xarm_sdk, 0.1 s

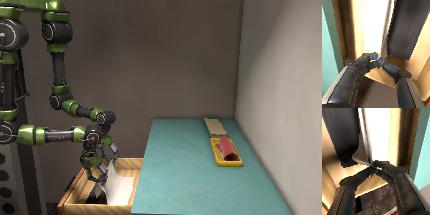R 372 -152 807, 39 0 -92, 92 0 39, 0, tips 0 -9 144, 12 2 146, -12 3 146. L 373 63 807, 39 0 -92, -92 1 -39, 0, tips 0 9 145, 12 -5 147, -12 -4 147. Base. Camera 702 -1248 1491, -5 96 -28, 100 5 -1
right.set_servo_cartesian([371.5, -152.0, 807.0, 156.8, 0.1, 89.9])
right.set_gripper_position(0)
right.move_thumb(0.0, -9.2, 144.3)
right.move_index(11.5, 2.2, 145.7)
right.move_middle(-11.5, 3.1, 146.2)
left.set_servo_cartesian([373.2, 63.5, 806.8, -157.0, 0.0, -90.4])
left.set_gripper_position(0)
left.move_thumb(0.0, 8.6, 145.3)
left.move_index(11.5, -4.6, 147.3)
left.move_middle(-11.5, -4.1, 146.6)
base.move(0.0, 0.0, 0.0)

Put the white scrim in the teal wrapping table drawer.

right.set_servo_cartesian([368.3, -152.1, 792.7, 160.4, -0.4, 89.9])
right.move_thumb(0.0, 12.6, 132.5)
right.move_index(11.5, -13.4, 137.1)
right.move_middle(-11.5, -14.4, 136.9)
left.set_servo_cartesian([371.0, 63.3, 792.5, -160.6, 0.0, -90.4])
left.set_gripper_position(3)
left.move_thumb(0.0, -15.8, 131.3)
left.move_index(11.5, 15.8, 135.9)
left.move_middle(-11.5, 14.4, 136.5)
base.move(0.1, -0.1, 0.0)
